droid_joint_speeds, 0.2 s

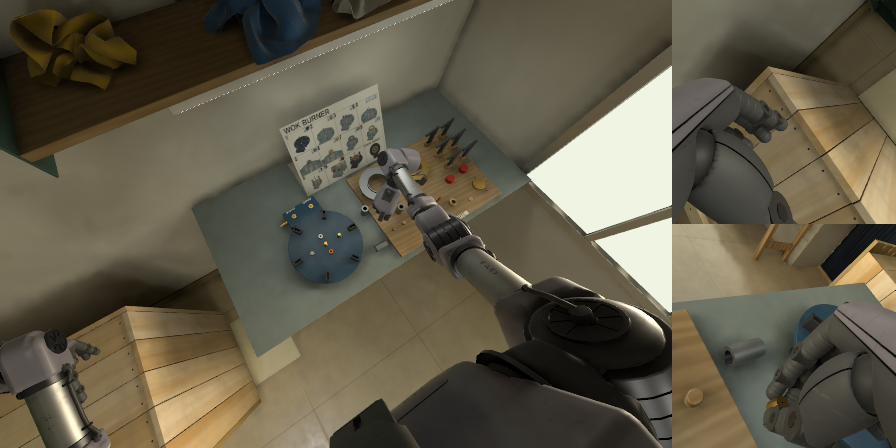R joints 26 19 53 44 -107 -132, 420 -379 102, 0 0 -100, -53 85 0, 4, tips 15 37 124, 21 57 126, 5 56 125, -12 43 55, -28 40 51. L joints 12 37 99 23 -105 0, 410 524 292, -54 21 -81, -84 -13 52, 96, tips 15 12 123, 26 -105 124, 5 -106 125, -16 -106 122, -40 -102 103. Torso joints 786. Base. Camera 208 -29 943, 31 -19 -93, -53 -85 0

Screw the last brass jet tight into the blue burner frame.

[-0.01, -0.02, 0.01, 0.00, 0.00, 0.01, 1.00, 0.000, 0.000, 0.000, 0.000, 0.000, 0.000, 0.000, 0.000, 0.000, 0.000, 0.000, 0.000, 0.000, 0.000, 0.000, 0.00, 0.03, -0.01, 0.02, 0.01, 0.00, 0.00, 0.000, 0.000, 0.000, 0.000, 0.000, 0.000, 0.000, 0.000, 0.000, 0.000, 0.000, 0.000, 0.000, 0.000, 0.000, 0.000, 0.000, 0.025, 0.03]
